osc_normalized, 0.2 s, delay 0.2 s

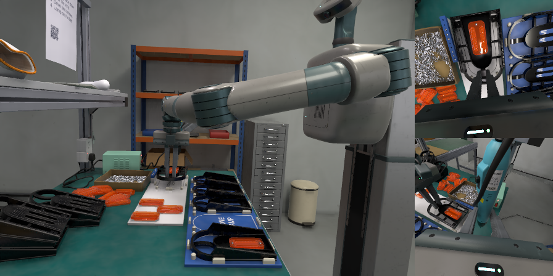R 622 -308 179, 76 28 -59, 35 -94 -1, 36. L 629 -64 57, 1 0 -100, -100 1 -1, 13. Base. Camera 531 885 328, -4 -99 -13, -100 3 4

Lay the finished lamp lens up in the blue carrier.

[0.000, 0.000, 0.000, 0.000, 0.000, 0.000, 0.60, -0.115, 0.273, 0.003, -0.007, -0.001, -0.380, 1.00, 0.000, 0.000, 0.000]
